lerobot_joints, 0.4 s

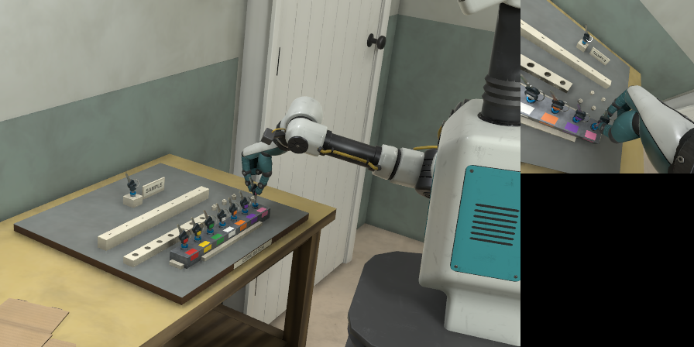R joints 7 56 103 37 -71 34, 473 -510 97, -1 0 -100, 93 -37 0, 0, tips 16 36 124, 16 56 125, 6 45 63, -10 43 56, -22 42 51. Torso joints 342. Base. Camera 79 1024 773, 23 -90 -38, -96 -28 9
{"j1.pos": 6.6, "j2.pos": 55.8, "j3.pos": 103.1, "j4.pos": 36.7, "j5.pos": -70.8, "j6.pos": 34.3, "grip.pos": 0, "thumb_x.pos": 15.7, "thumb_y.pos": 35.8, "thumb_z.pos": 124.2, "index_x.pos": 16.1, "index_y.pos": 55.6, "index_z.pos": 125.3, "middle_x.pos": 6.3, "middle_y.pos": 45.2, "middle_z.pos": 62.5, "ring_x.pos": -10.0, "ring_y.pos": 43.2, "ring_z.pos": 55.7, "little_x.pos": -22.0, "little_y.pos": 42.0, "little_z.pos": 51.0, "t1.pos": 341.5, "forward.pos": 0.0, "left.pos": 0.0, "turn_left.pos": 0.0}

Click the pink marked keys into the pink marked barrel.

{"j1.pos": 5.4, "j2.pos": 55.4, "j3.pos": 102.8, "j4.pos": 36.1, "j5.pos": -69.5, "j6.pos": 34.4, "grip.pos": 0, "thumb_x.pos": 17.7, "thumb_y.pos": 57.8, "thumb_z.pos": 115.2, "index_x.pos": 20.1, "index_y.pos": 34.1, "index_z.pos": 115.9, "middle_x.pos": 6.2, "middle_y.pos": 45.3, "middle_z.pos": 63.2, "ring_x.pos": -10.0, "ring_y.pos": 43.2, "ring_z.pos": 56.7, "little_x.pos": -21.7, "little_y.pos": 42.1, "little_z.pos": 51.1, "t1.pos": 341.5, "forward.pos": 0.0, "left.pos": 0.0, "turn_left.pos": 0.0}
